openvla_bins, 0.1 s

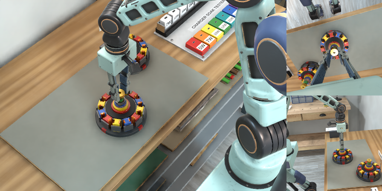R -69 -14 1266, 0 63 78, -62 61 -49, 27. Base. Camera 1106, 0 -64 -77

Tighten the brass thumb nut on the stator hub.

128 128 128 128 127 127 2 128 128 128
